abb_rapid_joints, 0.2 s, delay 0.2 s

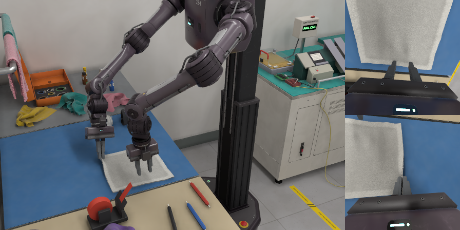R joints 52 -1 -70 29 -46 -6 6, 585 55 813, 15 47 -87, 99 0 17, 2. L joints 74 38 -115 80 -55 -6 43, 464 236 830, -3 0 -100, -100 0 3, 34. Torso joints 863. Base. Camera 838 1335 1744, -35 -79 -50, -91 41 -1
T_ROB_R: MoveAbsJ [52.2,-0.8,-70.2,28.7,-45.9,-6.4,6.1], vmax, fine, tool0;
T_ROB_R: g_MoveTo 2.4;
T_ROB_L: MoveAbsJ [73.7,38.2,-114.7,80.1,-54.9,-5.9,42.8], vmax, fine, tool0;
T_ROB_L: g_MoveTo 33.5;
Set_torso [862.8];
Set_base [0.0,0.0,0.0];

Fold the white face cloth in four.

T_ROB_R: MoveAbsJ [52.1,-0.4,-70.1,29.6,-46.1,-6.9,6.5], vmax, fine, tool0;
T_ROB_R: g_MoveTo 0.0;
T_ROB_L: MoveAbsJ [72.5,25.6,-111.1,57.4,-59.8,2.8,35.3], vmax, fine, tool0;
T_ROB_L: g_MoveTo 37.5;
Set_torso [861.9];
